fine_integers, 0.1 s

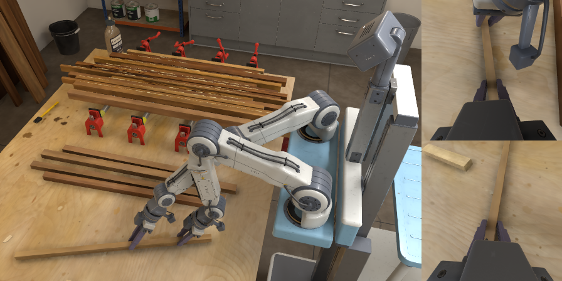R 848 263 27, 44 38 -81, 45 -88 -16, 23. L 684 202 26, 51 8 -86, 31 -94 10, 22. Camera 368 973 1297, 19 -70 -69, -97 -25 0
84795,26268,2668,-26835,-5784,-7763,2330,68450,20194,2579,29746,5220,8398,2186

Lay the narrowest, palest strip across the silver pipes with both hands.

85988,24813,5542,-26711,-5855,-7775,40,69533,18791,5456,29678,4954,8493,34
